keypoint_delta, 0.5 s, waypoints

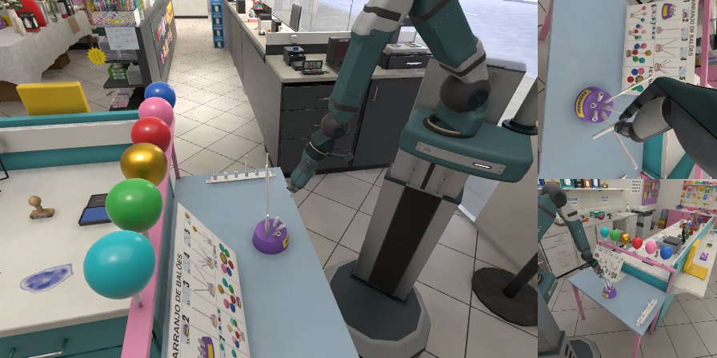R 100 571 719, -15 86 48, -59 31 -74, 0, tips 16 36 124, 16 55 126, 6 44 68. Base. Camera 673, 2 60 80, 100 -3 0

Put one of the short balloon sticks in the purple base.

R520547397451485502467491497t501505499i501495499m500500501 B500500500
